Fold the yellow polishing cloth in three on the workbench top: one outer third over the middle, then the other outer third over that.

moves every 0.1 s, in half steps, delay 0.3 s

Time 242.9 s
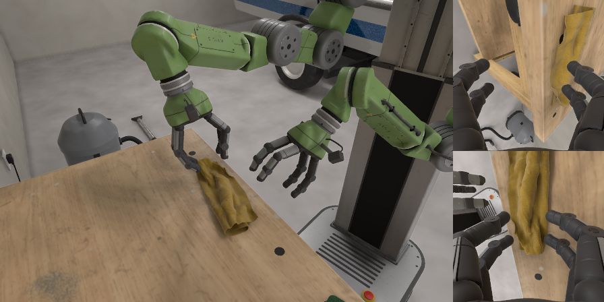C535 R489605390532594485410525465047t518468647i518531647m482531647r482469647e529561446 L526621390437574476431433474100t519558647i518442647m482442647r482557647e630616412

R511524467520500498500e484494447 L493528496497500512500e516504501
R511526476515500498500 L492526497496500510500e519508503
R510526485510500499500 L493522500497500508500e515506502
R507524493504500500500 L496520500e509504501
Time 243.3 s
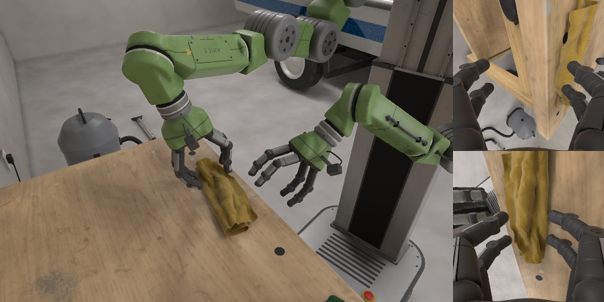C535 R491609383534594503411534470049t518467647i518533647m482533647r482467647e525554434 L525626389430569478435427480100t519558647i518442647m482442647r482557647e636618412

R506520499 L497516501e504502500
R504520500 L497514501e500504500
R503516502 L500510500
R505514503 L500510500
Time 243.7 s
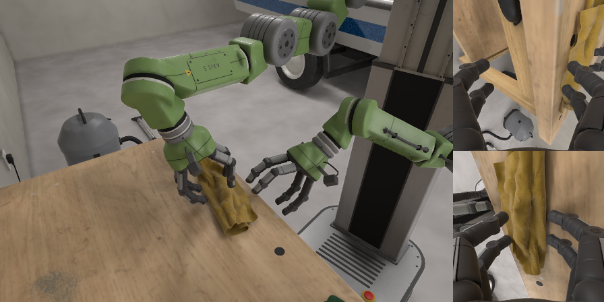C535 R492614379535593512411537473050t518467647i518533647m482533647r482467647e524555428 L523631388427565477438424481100t519558647i518442647m482442647r482557647e639619413

R503506502500500500500
R503502502
hold
hold
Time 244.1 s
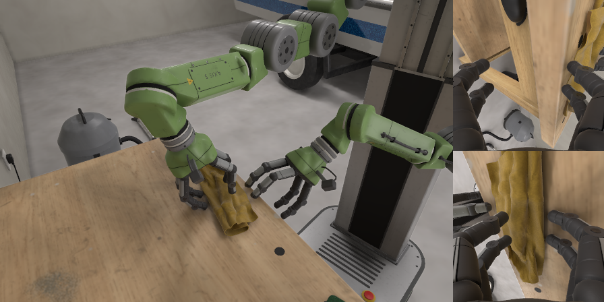C535 R492618379535593511411537472050t518467647i518533647m482533647r482467647e524559428 L522633388427565477438424481100t519558647i518442647m482442647r482558647e640620413

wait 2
R505498503 L497500498
L490500496
R505500503 L488500497
L488500497
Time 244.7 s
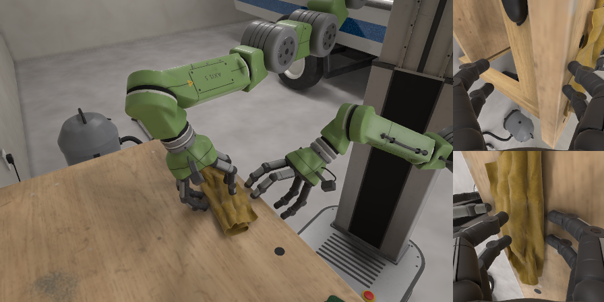C535 R493619379535593512411537472049t518467647i518533647m482533647r482467647e524559428 L522633388427564477439424481100t519558647i518442647m482442647r482558647e640620413

L486500496
L486500496
L488500497t500499500
L489500498t500499499
